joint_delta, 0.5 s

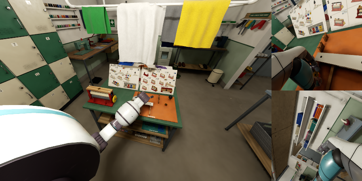R joints -28 20 50 136 53 -12 87, 396 -562 411, 91 39 15, 39 -92 3, 119, tips 21 -14 152, 30 130 154, 6 130 155. L joints 26 21 -6 99 -13 -99 70, 642 423 30, -1 0 -100, -35 -94 1, 17, tips 22 -40 153, 30 -76 154, 5 -78 155. Torso joints 540. Base. Head 37 39. Camera 134 52 749, 62 47 -63, 61 -79 0

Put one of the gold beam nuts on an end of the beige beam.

R500500500500500500500500t500500500 L499521502587437450533485t501487496i500508498m501506497 B500500500 E499500
